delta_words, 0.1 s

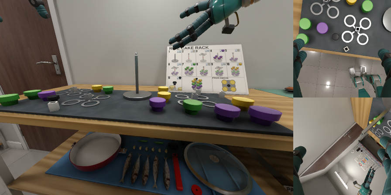R 111 -123 378, -70 23 68, -31 76 -58, 125, tips 0 -72 145, 12 71 146, -12 71 146. L -325 -127 293, 5 92 40, 100 -4 -5, 125, tips 0 71 145, 12 -70 147, -12 -70 147. Camera 142, 0 30 95, 100 0 0

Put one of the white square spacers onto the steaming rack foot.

R right 27 up 2 near 6 tipaway 14 ccw 7 tipright 10 open 1t500500500i500500500m500500500 L right 1 up 6 near 2 tipaway 4 cw 1 close 1t500500500i500500500m500500500
